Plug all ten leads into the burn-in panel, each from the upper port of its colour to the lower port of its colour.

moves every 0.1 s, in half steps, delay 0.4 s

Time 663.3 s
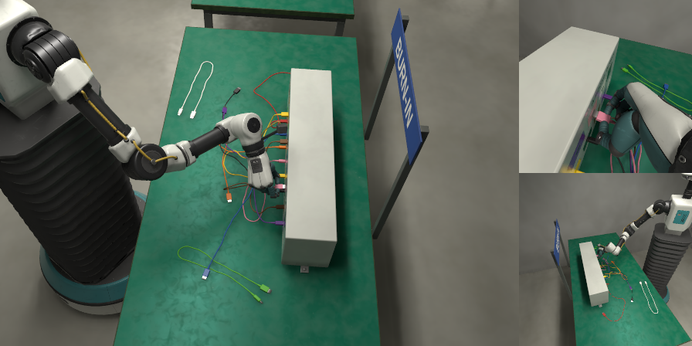C555 R520806451549587500493504400004t517532607i518557609m507545563r490543556l478542551e428756437

Rt501508494i503486492
Rt501510493i503484490
Rt501506495i503488493l500500499
Rt501508494i503486492
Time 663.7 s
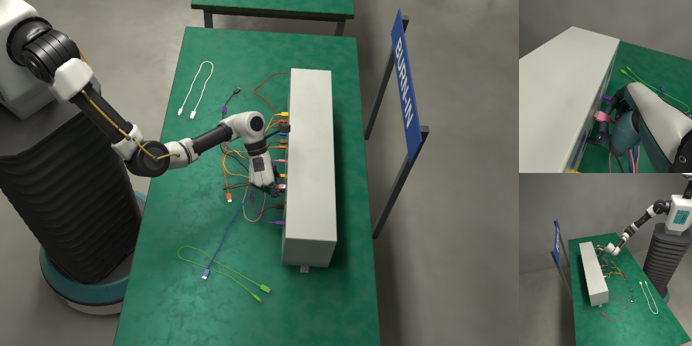C555 R521806451545589498492502400004t517532607i518557609m507545563r490543556l478542551e429756440

R500494500502498504500t501511492i503483489
R500492498503494512500t501513491i504481488
R502490498499494516500t502515490i505480486
R504490500487498517500t502517489i505478485
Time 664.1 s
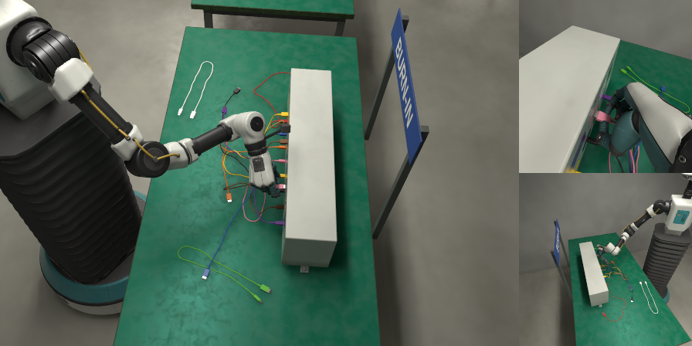C555 R521806451545589498492502400004t517532607i518557609m507545563r490543556l478542551e430756440

R502492502489498517500
R502492500507496516500i505479485
R504492500511498515500
R504490500495504514500
